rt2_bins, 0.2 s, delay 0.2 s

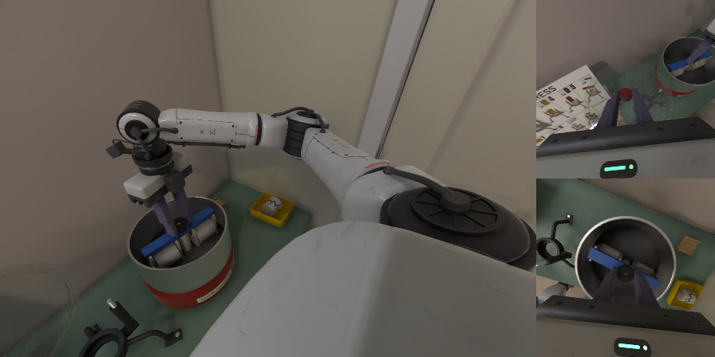R 488 -270 192, 0 0 -100, 16 -99 0, 37. L 470 46 317, 54 -26 -80, -43 -90 0, 28. Base. Camera 115 -74 599, 42 -68 -60, -86 -52 0

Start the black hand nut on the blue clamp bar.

0 128 128 129 128 128 45 253 128 128 128 128 128 128 255 128 128 128
